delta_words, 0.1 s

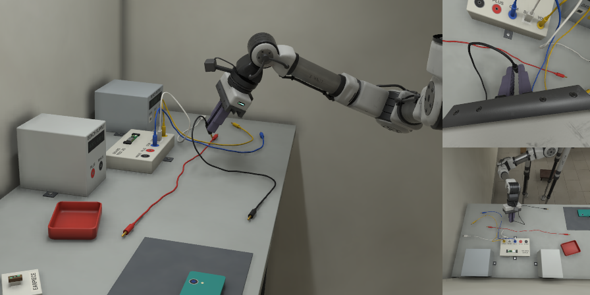R 4 429 1324, -47 87 16, -23 -29 93, 10. Camera 524, 2 34 94, 100 -6 0

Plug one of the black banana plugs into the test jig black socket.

R left 34 down 3 near 41 tipnear 7 cw 8 tipleft 9 close 10
